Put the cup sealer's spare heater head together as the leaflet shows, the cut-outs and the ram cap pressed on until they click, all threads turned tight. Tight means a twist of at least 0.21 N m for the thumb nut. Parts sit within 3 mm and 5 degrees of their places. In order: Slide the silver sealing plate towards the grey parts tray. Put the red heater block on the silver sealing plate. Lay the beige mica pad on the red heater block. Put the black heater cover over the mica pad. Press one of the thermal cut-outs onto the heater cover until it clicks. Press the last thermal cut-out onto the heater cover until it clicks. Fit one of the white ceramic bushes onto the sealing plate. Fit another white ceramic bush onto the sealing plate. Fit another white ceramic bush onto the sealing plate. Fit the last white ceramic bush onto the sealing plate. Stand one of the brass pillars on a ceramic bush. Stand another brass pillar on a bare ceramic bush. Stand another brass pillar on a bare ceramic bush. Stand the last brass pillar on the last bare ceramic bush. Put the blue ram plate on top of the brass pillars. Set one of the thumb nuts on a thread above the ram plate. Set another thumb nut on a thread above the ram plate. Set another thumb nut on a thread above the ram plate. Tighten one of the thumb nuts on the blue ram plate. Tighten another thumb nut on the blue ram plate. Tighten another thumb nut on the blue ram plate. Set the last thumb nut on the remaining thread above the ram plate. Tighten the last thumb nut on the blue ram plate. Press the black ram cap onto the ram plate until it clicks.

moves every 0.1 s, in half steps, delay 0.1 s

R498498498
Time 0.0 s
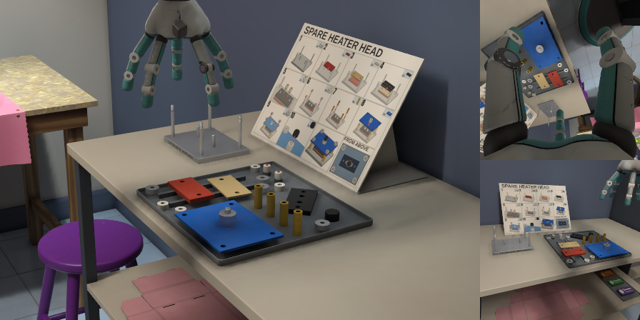C520 R474587574500600500433500574158t500410647i585472647m553573647r447573647l415472647e396467543

B503499500
B510496500
B520492500
B530489500
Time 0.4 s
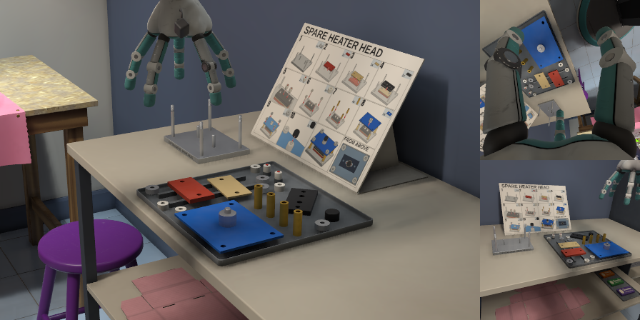C520 R477586576500600500433500574158t500410647i585472647m553573647r447573647l415472647e400467544

B539486500
B544484500
B547482500
B548482499
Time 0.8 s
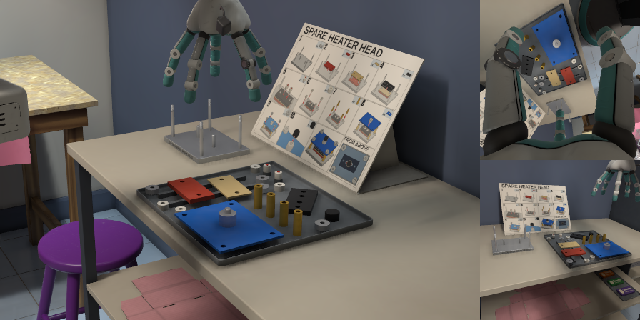C520 R496587583500600500433500574158t500410647i585472647m553573647r447573647l415472647e418467551

B547483499
B543484500
B537486500
B529489500
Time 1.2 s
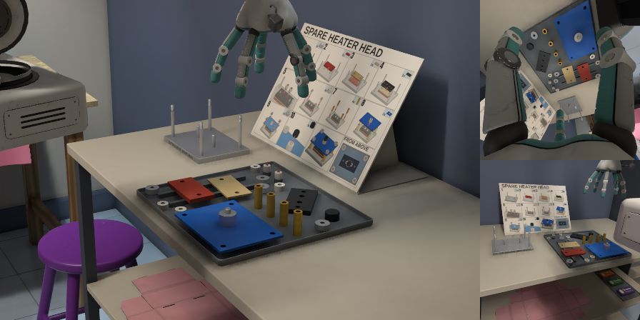C520 R515587590500600500433500574158t500410647i585472647m553573647r447573647l415472647e436467559

B519493500
B509497500
hold
hold
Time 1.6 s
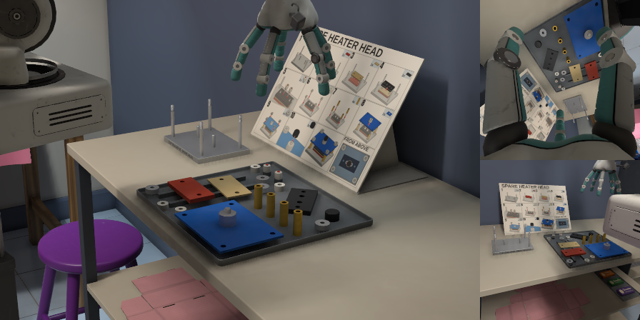C520 R520587592500600500433500574158t500410647i585472647m553573647r447573647l415472647e441467560

R500500500
hold
hold
hold
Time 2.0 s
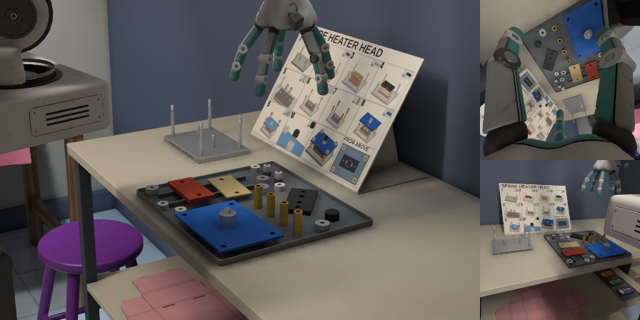C520 R520587592500600500433500574158t500410647i585472647m553573647r447573647l415472647e442467561

hold
hold
Ri503499499l497499499
Ri512496494l488496494
Ri519494489l481494489
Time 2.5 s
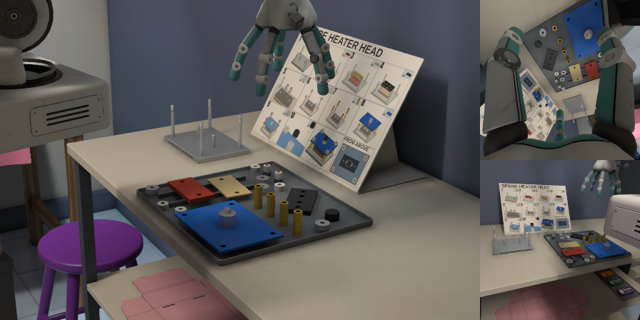C520 R520587592500600500433500574158t500410647i587472646m553573647r447573647l413472646e442467561

hold
Ri513496491l487496491
Ri511497492l489497492
Ri508497493l492497493
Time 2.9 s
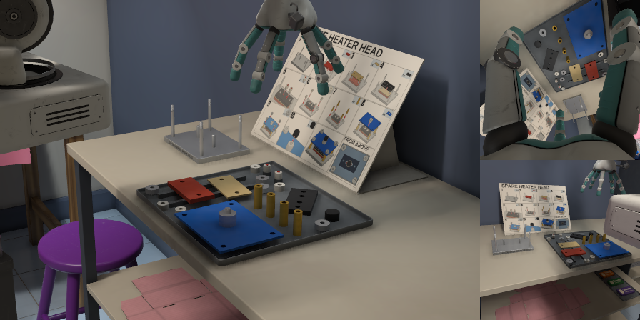C520 R520587592500600500433500574158t500410647i606466635m553573647r447573647l394466635e442467561

Ri505498495l495498495
hold
R495498510500506500500
R488498527500514500500
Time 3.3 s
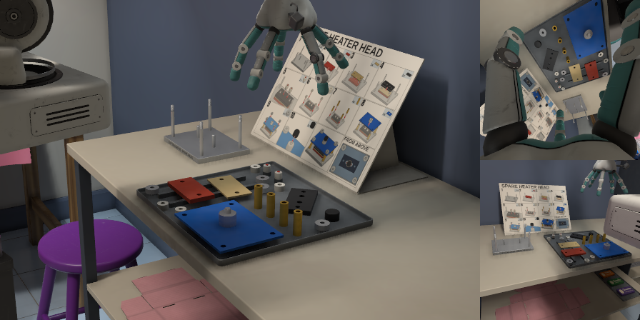C520 R520587592500600500434500575158t500410647i612463629m553573647r447573647l388463629e442467561

R481504545500524500500
R475510560500530500500
R474516568500534500500
R472518572502536500500
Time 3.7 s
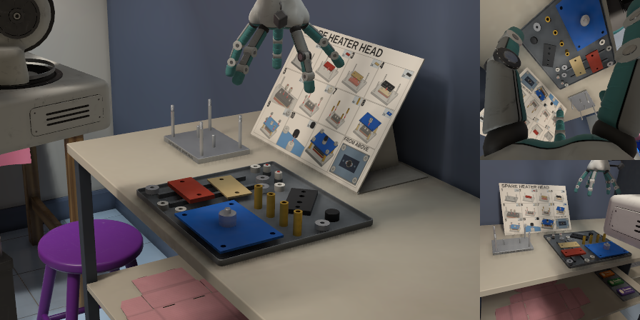C520 R515588603500600499449501586158t500410647i613463629m553573647r447573647l387463629e442468565

R470520574502538500500
R470522574502538500500
R470524572500538500500
R470524572500538500500
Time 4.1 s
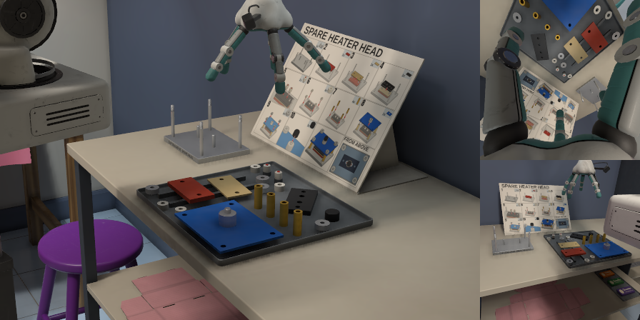C520 R509593620500600500475500597158t500410647i613463629m553573647r447573647l387463629e443470573

R472524574502538500500
R472524574502538500500
R472524572502536500500
R470524572502536500500
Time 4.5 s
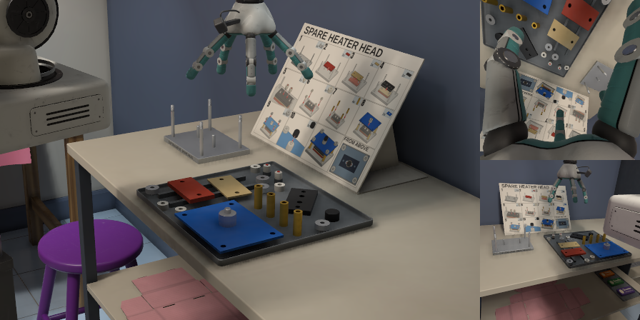C520 R503599636500600499503501600158t500410647i613463629m553573647r447573647l387463629e445474581

R472526572502538500500
R472526572502538500500
R472526572502538500500
R472526574502538500500
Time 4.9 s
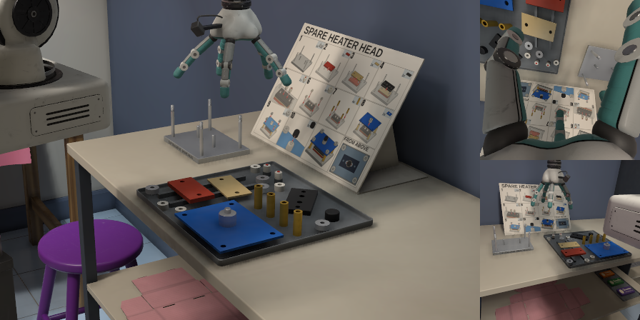C520 R496605652500600500531500595158t500410647i613463629m553573647r447573647l387463629e446479591

R472528574502538500500
R472528572502536500500
R472530572502536500500
R470530572502538500500
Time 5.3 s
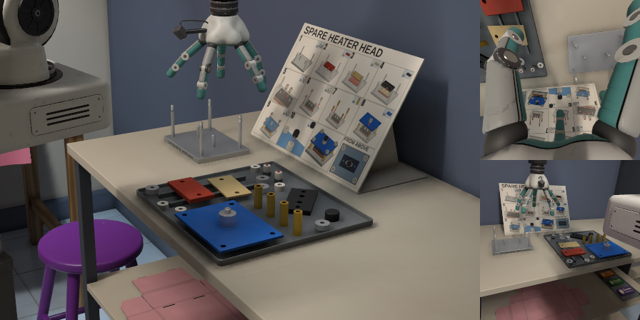C520 R490611668500600500556500583158t500410647i613463629m553573647r447573647l387463629e446487602

R470532572502538500500
R472532572502538500500
R476534566502534500500
R477532557502530500500
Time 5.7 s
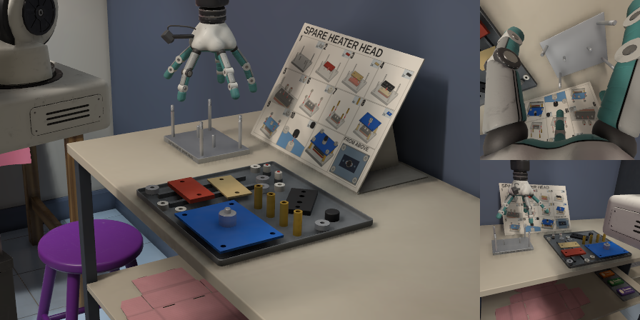C520 R483619684500600500577500564158t500410647i613463629m553573647r447573647l387463629e445497612

R483528543502522500500
R488524529502514500500
R495514512502508500500
hold
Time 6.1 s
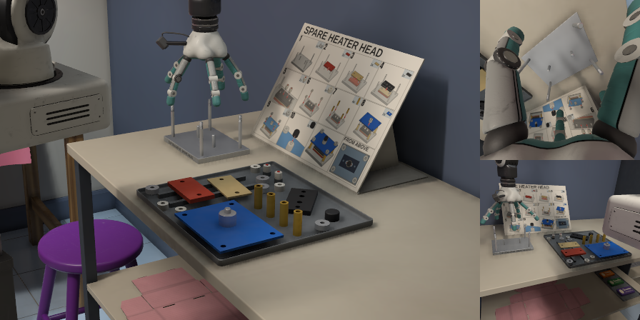C520 R480625693500600500586500552158t500410647i613463629m553573647r447573647l387463629e445503617

hold
hold
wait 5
R500496496
R500496494
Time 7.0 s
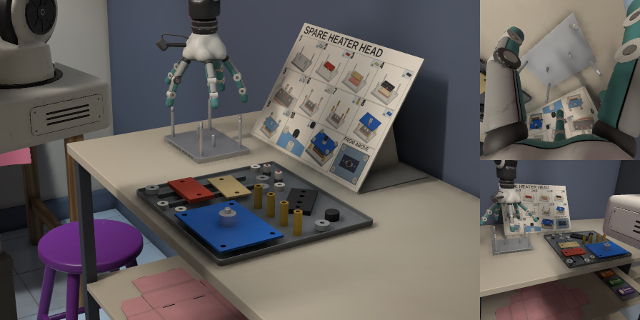C520 R480625693500600500586500551158t500410647i613463629m553573647r447573647l387463629e445503617

hold
hold
hold
R504518494
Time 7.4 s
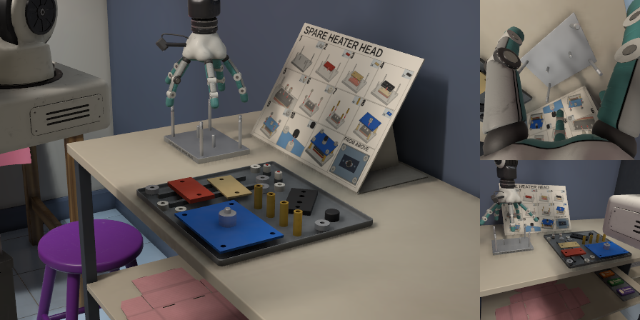C520 R480625693500600500586500551158t500410647i613463629m553573647r447573647l387463629e445503617

R508540492
R508560494
R506570496500502500500
R502572496
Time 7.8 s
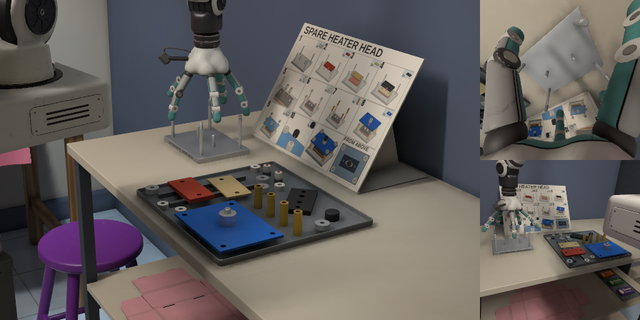C520 R481637692500600500586500551158t500410647i613463629m553573647r447573647l387463629e447510620

R500566496
R500550498
R500536498
R500526498
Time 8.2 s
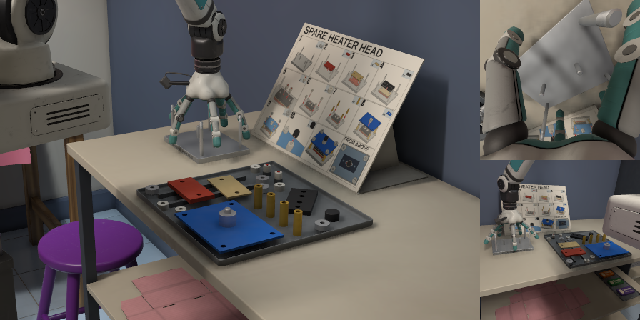C520 R481649692500600500586500550158t500410647i613463629m553573647r447573647l387463629e448518624

R500520496
R500510498
hold
hold
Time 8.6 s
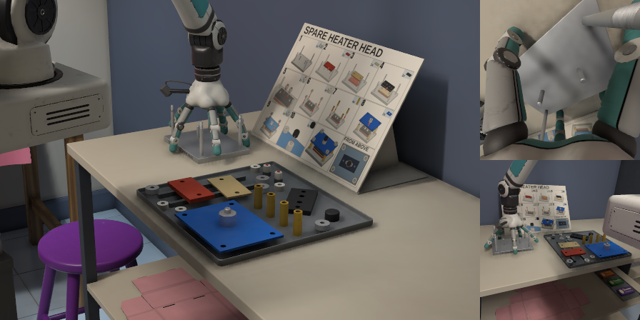C520 R481652692500600500586500550158t500410647i613463629m553573647r447573647l387463629e449520624

hold
Rt500504500m498497500r502497500
Rt500507500m496494500r504494500
Rt500510500m494492500r506492500
Rt500510500m494492500
Rt500509500m501502500r499502500
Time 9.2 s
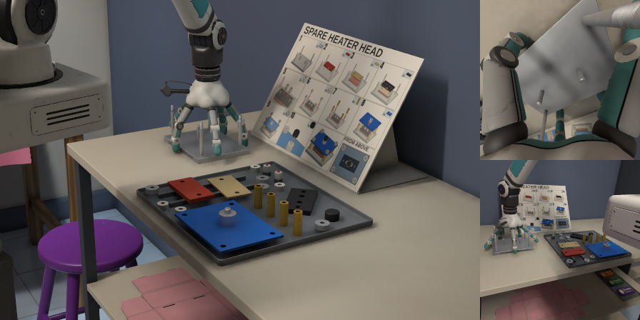C520 R482652692500600500586500550148t500420647i613463629m548567646r451567646l387463629e449520624

Rt500502501m499498501r501498501
Rt500505503i499501502m493489503r507489503l501501502
Rt500515503i497501503m486479503r514479503l503501503
Rt500525502i494502505m483475503r517474503l506502505
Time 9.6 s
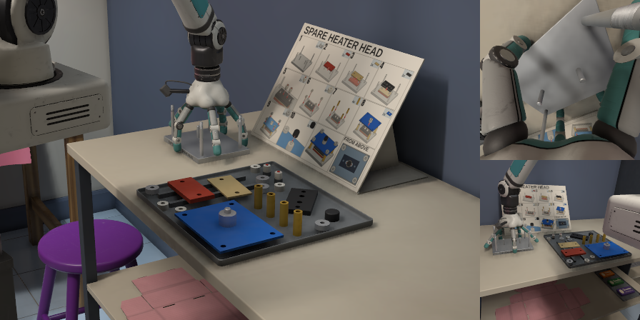C520 R482652692500600500586500550145t500421648i612464630m547566647r453566647l388464630e449520624

Rt500526502i494502505r516477503l506502505
R493500486t500527501i494502505m484477502r516477502l506502505
R488500473i494502505m485476502l506502505
R484500459i494502505r514475502l506502505
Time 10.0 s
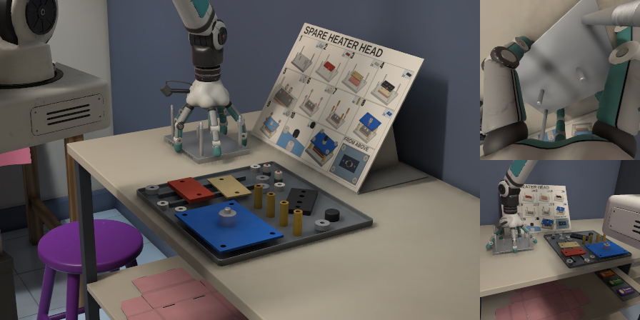C520 R481652691500600500586500550143t500423648i605466636m547566647r455567647l395466636e449519624

R481500451i494502504m484474502l506502504
R481500449i494502504r512473502l506502504
R481500451i493502504l507502504
R481500451i493502504l507502504
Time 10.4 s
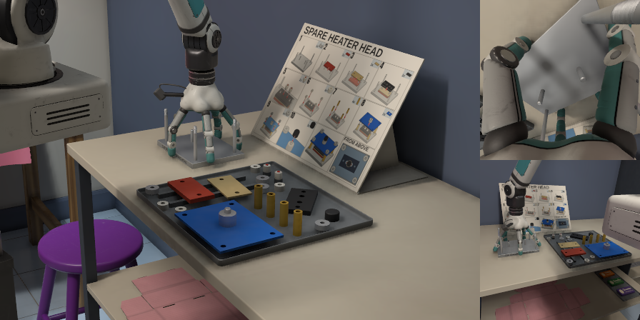C520 R478652682500600500586500550143t500422648i598468641m547566647r455566647l403468641e448512621

R481500451
R481500451i494502503m485475502r512474502l505502502
R481500453
R483500457
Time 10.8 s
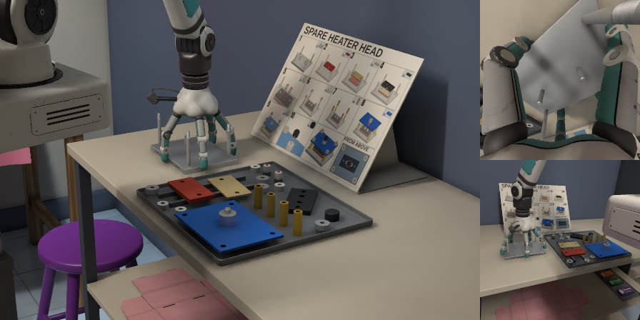C520 R475652674500600500587500550143t500422648i596469641m547566647r455566647l406470642e447507619

R486500465i494502503r511473502l505502503
R490500473
hold
hold
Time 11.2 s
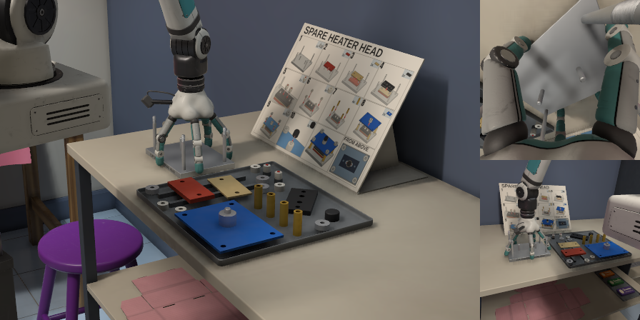C520 R473652670500600500587500550143t500422648i596469641m547566647r455566647l406470643e447505617

hold
Rt500513501i497501502m493487502r506487502l502501501
Rt500501500i500500501m500500501r500500501l500500499
Rt500499500i499500500m500501500r500501500l501500500
Ri499500500r499500500l500500501
Rt500499500i501499499m500499500r499499500l500500501
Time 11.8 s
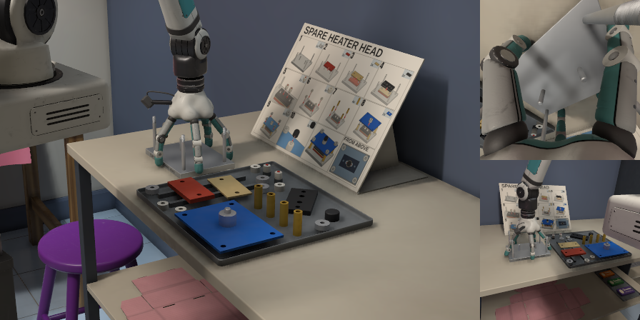C520 R473652669500600500587500550148t500421648i598469641m548569646r455569647l406470642e447505617

Rt500499500i498500501r498499500
Rt500495501i499500501m502502501r496502501l500500499
Rt500494500i504498497m503503501r494503500l491497494
R498498496t500494499i511495492m503503501r494502500l488496492
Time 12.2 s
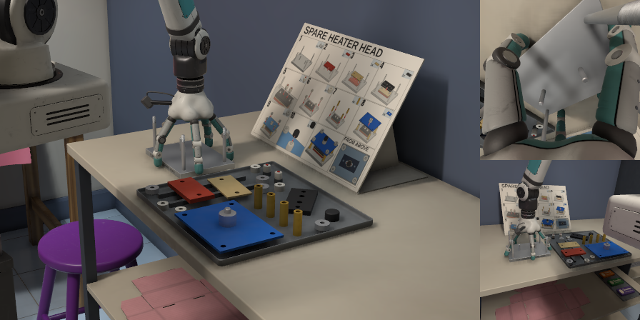C520 R473652669500600500586500550156t500416648i600469640m551571646r450572647l404469642e447505617

Ri512495490m501500500r497500500l487496491
R500488498t500498499r500499500l490496492
R500470498i504499496l493497494
R500450496l495498496
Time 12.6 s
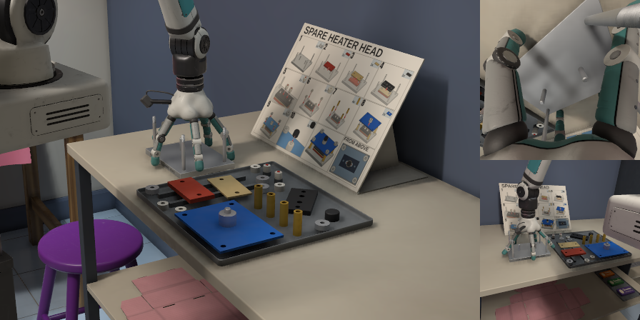C520 R473650669500600500586500550158t500413647i608465633m551571647r448571647l390464632e447503616

R500432492
R499422484
R501416478l498500498
R502422470
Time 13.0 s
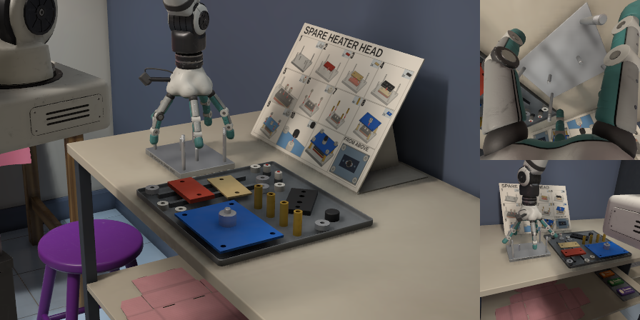C520 R473634666500600500586499550158t500412647i609465633m551571647r449571647l389464631e443492609

R502438462
R502458460
R500474464500502500500l497499497
R499486476
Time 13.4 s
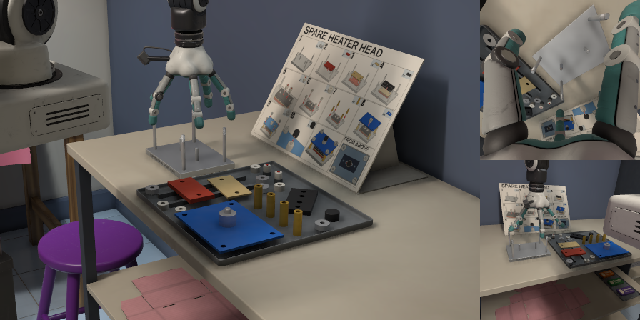C520 R473624659500600501587499550158t500412647i609465633m551571647r449571647l389464631e441484601

R499494488
Rl498499498
hold
hold
R501498480t500504500m498497500r502497500
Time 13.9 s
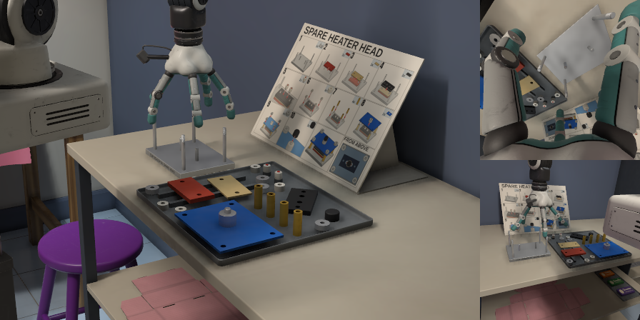C520 R473624658500600500587500550158t500412647i609465633m551571647r449571647l387463629e441483600

R502500460t500507500m496494500r504494500
R502508440t500510500m494492500r506492500
R502518426t500510500m494491500r506492500
R503528414t500508500m494491500r506492500l501500500
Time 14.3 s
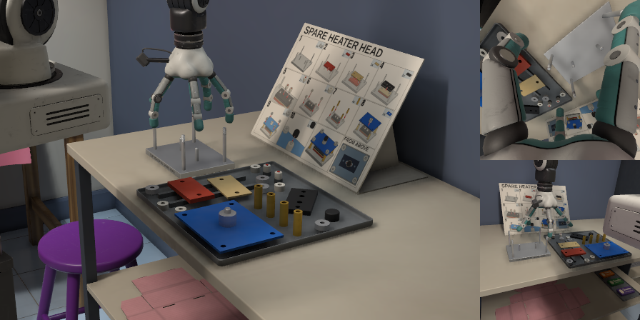C520 R474625649500600500587500550142t500421647i609465633m546564647r454564647l387463629e442481596

R503532412t500506500m494491500r506491500
R503536412t500505500m494491500r507491500
R503538414t500505500m493491500r507491500
R502538424t500506500m493491500r507491500
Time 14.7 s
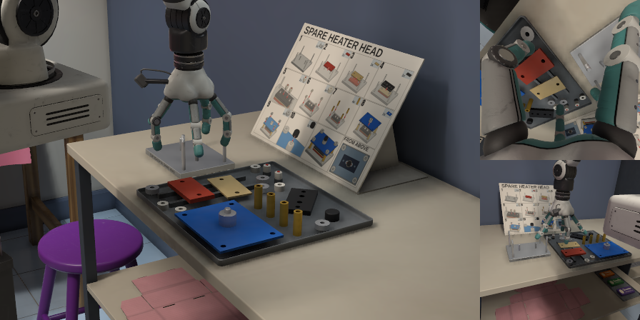C520 R475633630500600501587500550119t500430647i609465633m539553647r461554647l391464633e447480592

R500536438t500508500m493491500r507491500
R500530458t500508500m493491500r507490500
R500522474t500509500m493490500r507490500
R501512488t500508500m493491500r506491500
